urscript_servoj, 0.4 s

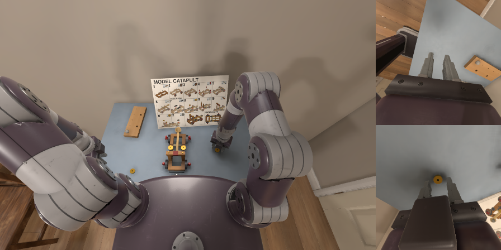R joints -5 25 45 104 2 7 -155, 352 -164 45, -1 0 -100, 39 92 0, 41. L joints 46 -2 41 118 1 24 -124, 241 374 171, 0 -1 -100, 97 22 0, 26. Torso joints 746. Base. Head 0 57. Camera 11 1 808, 54 0 -84, 0 -100 0
servoj([-0.0787, 0.4407, 0.7815, 1.8067, 0.0352, 0.1208, -2.6984]) # right
rq_move(144) # right
servoj([0.8035, -0.0392, 0.7155, 2.0575, 0.0165, 0.4151, -2.1639]) # left
rq_move(184) # left
set_torso([0.746])
set_base([0.000, 0.000, 0.0000])
set_head([0.0004, 1.0011])

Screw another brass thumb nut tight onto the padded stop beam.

servoj([-0.0808, 0.4933, 0.8059, 1.7690, -0.0882, 0.0700, -2.6124]) # right
set_base([0.000, 0.000, 0.0003])
